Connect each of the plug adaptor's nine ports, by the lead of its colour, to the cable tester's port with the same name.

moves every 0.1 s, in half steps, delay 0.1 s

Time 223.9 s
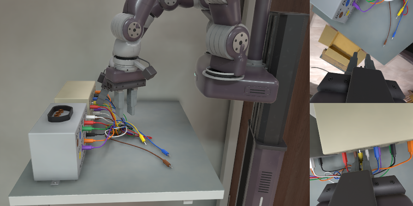C520 R445607525458591498491498600012e512501540 L483579429498600505583499556025e520465447

R488494499499502506500
hold
R486494499
R484494500500500504500
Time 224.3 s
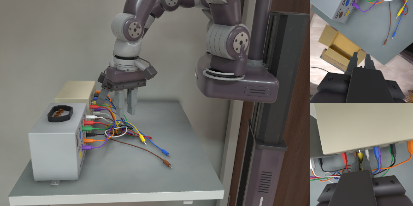C520 R445607525457590498491498600012e512502540 L483579429498600505583499556025e520465447

R500500502500500500500
hold
hold
hold
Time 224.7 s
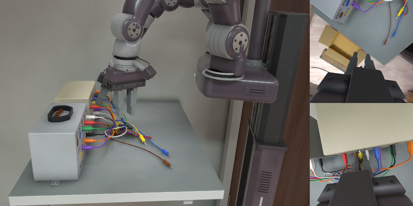C520 R445607525457590498491498600012e512501540 L482579428498600505583499556025e520465447

hold
R496500502
R490498501
R484496502500500502500
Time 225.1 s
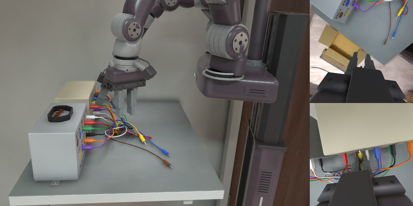C520 R445607525457590498491498600012e511501540 L483579429498600505583499556025e520465447

R480496500
R474496501499500506500
R468494499
R462494500
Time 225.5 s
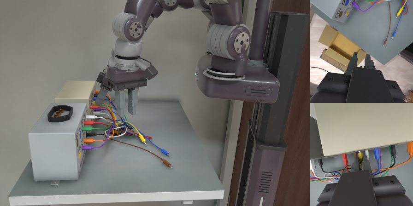C520 R444607525458591498491498600012e510502540 L483579428498600505583499556025e520465447

R460494498
R466494500
hold
hold
